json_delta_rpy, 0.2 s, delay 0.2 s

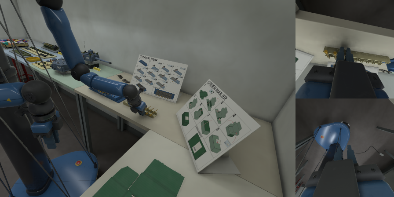R 183 -219 88, 0 0 -100, 0 -100 0, 18. L 553 82 25, 34 40 -85, -76 65 0, 8. Base. Camera 468 -653 547, 13 86 -49, 99 -10 9

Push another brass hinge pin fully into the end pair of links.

{"left": {"position": {"x": -3.5, "y": 1.3, "z": 20.6}, "grip": 0.00}}
